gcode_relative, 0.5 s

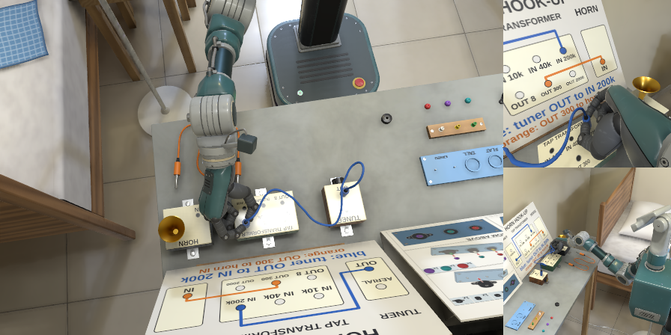R 669 -370 61, 50 48 -72, 69 -73 0, 3, tips 18 33 107, 19 57 108, 6 45 63, -10 43 56, -22 42 51. Camera 784 -353 835, -28 1 -96, 16 99 -3

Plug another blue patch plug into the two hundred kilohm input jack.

G91 G1 X-0.5 Y0.3 Z-18.2 A0.0 B0.0 C0.0 S0.0
